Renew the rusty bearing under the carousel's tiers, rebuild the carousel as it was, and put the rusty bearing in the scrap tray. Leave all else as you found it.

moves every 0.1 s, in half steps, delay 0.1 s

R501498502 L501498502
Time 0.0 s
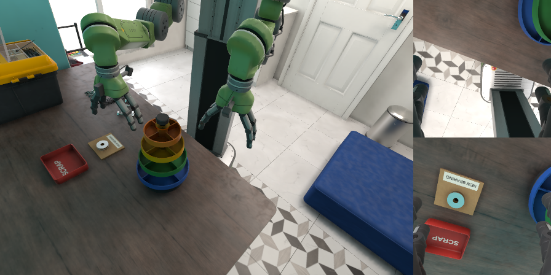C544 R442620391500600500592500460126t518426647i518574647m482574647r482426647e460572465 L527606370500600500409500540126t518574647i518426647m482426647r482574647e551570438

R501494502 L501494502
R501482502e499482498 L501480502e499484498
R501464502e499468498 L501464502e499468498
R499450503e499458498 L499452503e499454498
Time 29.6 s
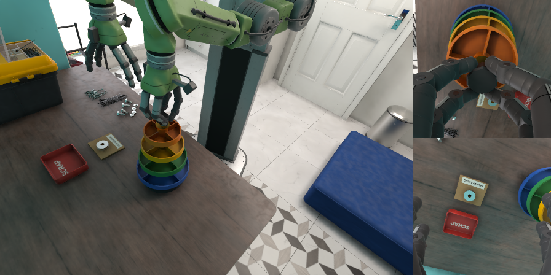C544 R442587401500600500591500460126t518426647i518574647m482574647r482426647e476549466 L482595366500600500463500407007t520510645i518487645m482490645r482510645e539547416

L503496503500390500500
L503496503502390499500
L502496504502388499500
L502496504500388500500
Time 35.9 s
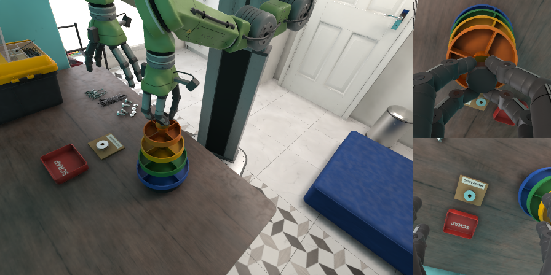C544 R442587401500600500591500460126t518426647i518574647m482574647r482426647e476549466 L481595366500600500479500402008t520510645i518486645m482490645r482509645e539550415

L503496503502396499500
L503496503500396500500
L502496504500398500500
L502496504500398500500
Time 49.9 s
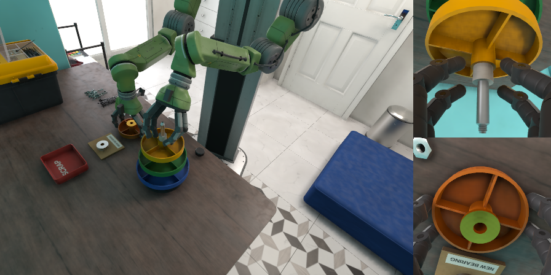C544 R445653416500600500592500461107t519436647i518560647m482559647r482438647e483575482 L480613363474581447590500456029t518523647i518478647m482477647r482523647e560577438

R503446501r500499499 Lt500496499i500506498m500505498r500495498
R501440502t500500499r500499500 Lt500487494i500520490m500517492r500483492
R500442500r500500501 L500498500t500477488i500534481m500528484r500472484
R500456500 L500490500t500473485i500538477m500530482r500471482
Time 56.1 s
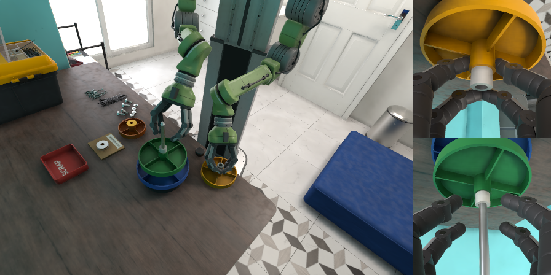C544 R484618371476581446591500460041t519472646i518528647m482529647r482472647e489575480 L530648367507581442599500512022t517519646i518481646m482494642r482506642e582583453

R487536466 Lt501501500i500499500m500499500r500501500
R486536469t500502500i500497500m500496500r500504500 Lt501502500i500498500m500498500r500502500
R489526476t500508500i500491500m500491500r500509500 L501496506t501509500i500492500m500486502r500514502
R494514487t500512500i500488500m500487500r500513500 L499488512t501511500m500484503r500516503
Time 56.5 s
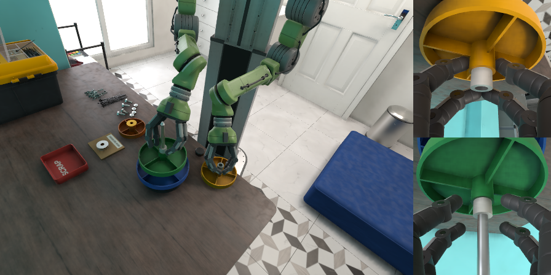C544 R481626364476581446591500460038t519473646i518527647m482527647r482473647e489576474 L530649367507581442599500512027t518521646i518478647m482491642r482509642e582583453

R498504496t500512500i500487500m500487500r500513500 L497476519t500506500i500495500m500486503r500515503
Rt500503499i500495498m500494498r500506498 L497466528t500500501m500491502r500509502
Rt500511495i500481492m500484492r500516492 L497458537t500498500
Rt500521489i500468482m500473484r500527484 L496452539m500497501r500503501
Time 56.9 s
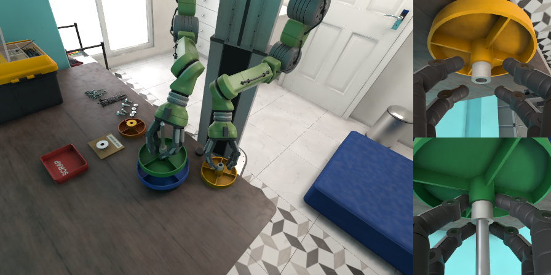C544 R480627363476581446592500460022t519481647i518519647m482513646r482487646e489576474 L529643371507581442599500512040t518528647i518472647m482475646r482525646e585582455

R500490500t500526486i500462478m500470481r500530481 L497458537
R501478502m500477486r500523486 L496464530
R499458503t499527487i500461478m500475485r500525485 L496474521
R501438502 L499484513
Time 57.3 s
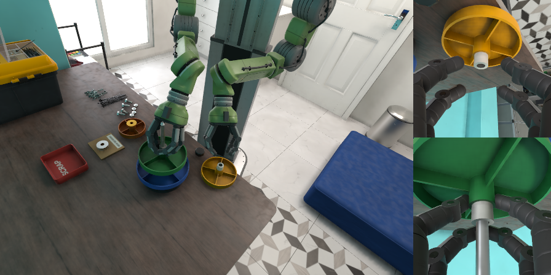C544 R480624363476581446592500460019t519483645i518518646m482505641r482495641e489575474 L528634378507581442599500512039t519528646i518472647m482473647r482527647e589581457

R501418502
R501402502 L499498503
R501394502
R501396502
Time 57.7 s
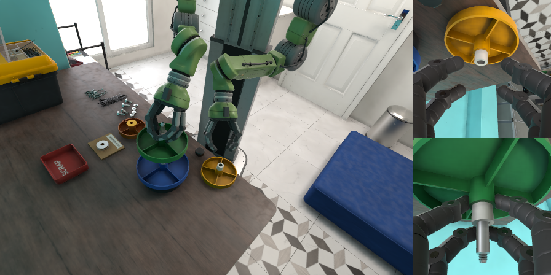C544 R480605363476581446592500460019t518483646i518518646m482505642r482495642e489572471 L528633379507581442599500512039t519528646i518472647m482473647r482527647e589581457

R501412502 L501498502
R501430502
R500452500
R500470500
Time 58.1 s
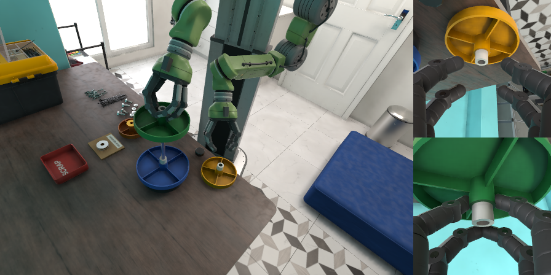C544 R481588363476581446592500460019t518483646i518518646m482505642r482495642e490567467 L528633379507581442599500512039t519528646i518472647m482473647r482527647e589581457

R501486502
hold
hold
R499498503
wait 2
L499498503
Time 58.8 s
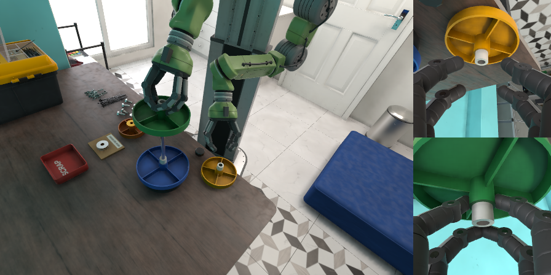C544 R480586363476581446591500460019t518483646i518518646m482505642r482495642e490567467 L528633379507581442599500512039t519528646i518472647m482473647r482527647e589581457

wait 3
R500498511t501526487i499461478
R501498522502502499500i499461478e499494518 Le500502500
R500498539i499461478
R499498555502504499500i498461478
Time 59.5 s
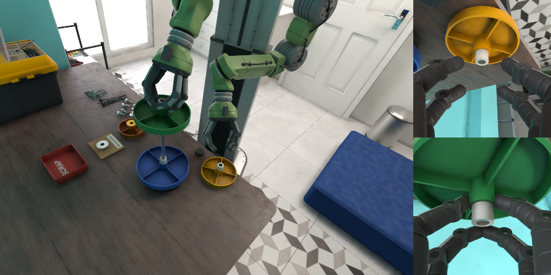C544 R480586366476581447591500459019t519483646i518518646m482505642r482495642e490566471 L528633379507581442599500512039t519528646i518472647m482473647r482527647e589581457

R498500573502506499500i499461478
R498508589502506499500i499461478
R498522589502506499500i499461478
R497538580504506498500i499461478
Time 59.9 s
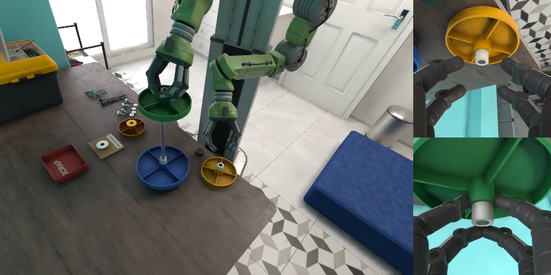C544 R480587382474582448590500456019t519483646i518518646m482505642r482495642e488569486 L528633380507581442599500512039t519528646i518472647m482473647r482527647e589581457

R497562567502504499500i499461478
R500582553502504499500i499461478
R499592542i499461478
R499598536500504500500i499461478
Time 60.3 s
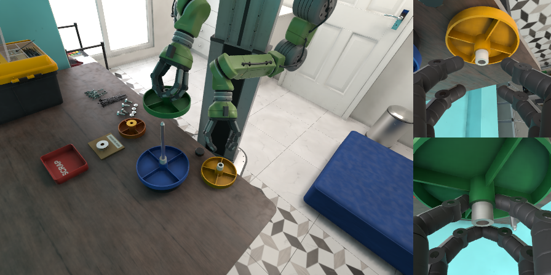C544 R480602395474583450588500453019t519483646i518518646m482505642r482495642e487572501 L528633380507581442599500512039t519528646i518472647m482473647r482527647e589581457

R500600535i499461478
R502600534500502500500i499461478 Lt500501500i500499500m500499500r500501500
R500598535500502500500i499461478 L494498501500502500500
R500596533500502500500i499461478 L484498498500506500500r500501500
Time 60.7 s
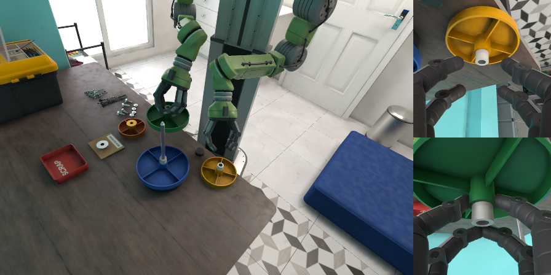C544 R479624402472583451587500451019t519483646i518518646m482505642r482495642e485575510 L528633380507581442599500512040t519528646i518472647m482473647r482528647e589581456

R500586529500502500500i499461478 L468496497500514500500m500499500
R502572523i499461478 L454494495500520500500
R501558517 L437492491501526502500
R500548511497500499500 L424492488501530502500
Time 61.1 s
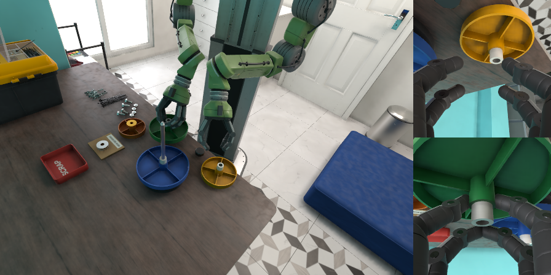C544 R479642408471583451586500450019t519483646i518518646m482505642r482495642e484576513 L520632379501581441600500501041t519529646i518472647m482472647r482528647e585581454

R500534504496500500500 L418490489500532500500
R501520502 L415490488500534500500
R501508502 L418490489501534502500
L423490489501534502500
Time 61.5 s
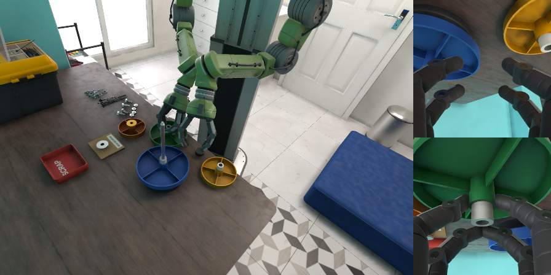C544 R479648409471581449586499450019t519483646i518518646m482505642r482495642e484577513 L501630376487581443597500477041t519529646i518471647m482472647r482528647e575582448

R501502502 L434490490501530502500
L448492491499522503500
L464494494498514501500
L479496498500510500500
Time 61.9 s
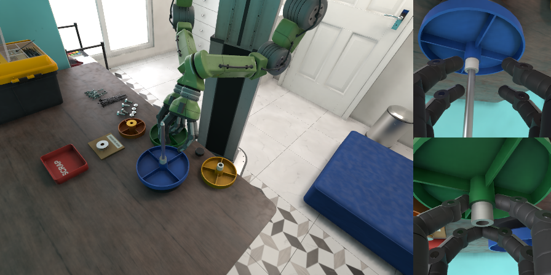C544 R479648409472581449586499450019t519483646i518518646m482505642r482495642e484577513 L487629373475581446591500458041t519529646i518471647m482472647r482528647e569581445

L491498500
hold
hold
hold
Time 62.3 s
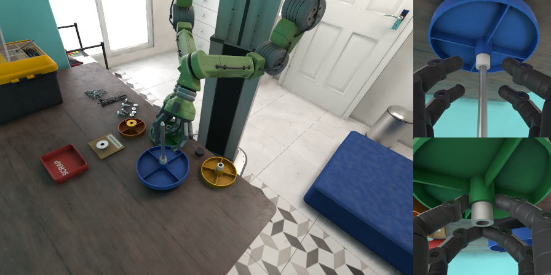C544 R479648409472581449586499450019t519483646i518518646m482505642r482495642e484577513 L485628373474581448590500456041t519529646i518471647m482472647r482528647e568581444

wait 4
R501502502500498500500t500514494i500478491m500487493r500513493 L500504496
R501502502500496500500t500499500i500499500m500499500r500501500 L497512488
Ri500501500m500501500r500499500 L492524477
Rt500499500i500501500m500501500r500499500 L487532471
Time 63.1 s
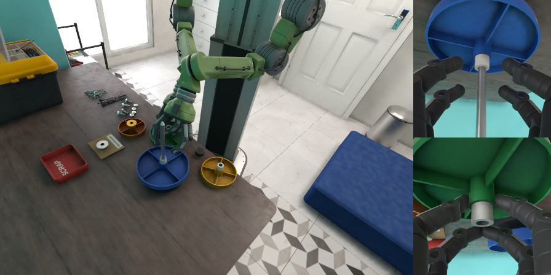C544 R479648409473581449587499451022t519481646i518519647m482506642r482494642e484577514 L484630371474581447590500456041t519529646i518471647m482472647r482528647e566581443

Rt500499500i500501500m500501500r500499500 L485536467
Rt500498500i500502500m500502500r500498500 L485534467t500498500i500503500m500503500r500497500
R502494504t500491500i500508500m500514502r500486502 L488526477t500492500i500509500m500509500r500491500
R506488508i500510500m500516503r500484503 L494516487t500489500i500512500m500512500r500488500
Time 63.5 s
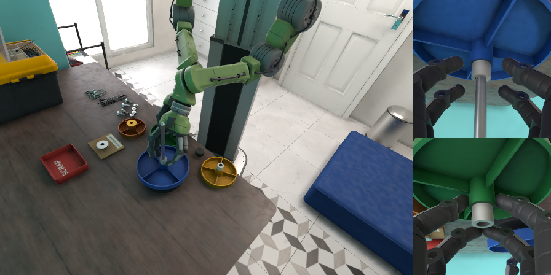C544 R479648409473582449587499451027t519479646i518522646m482509643r482491643e484577514 L481638364474581448590500456038t519527646i518473647m482473647r482527647e561580439

R511478515t500495501i500506500m500515503r500485503 L498506496t500489500i500512500m500512500r500488500
R515468524i500501500m500509502r500491502 Lt500498500i500504499m500504499r500496499
R518456531r500495501 Lt500489495i500518492m500516493r500484493
R520452535 L503498501t500479490i500532483m500528485r500472485
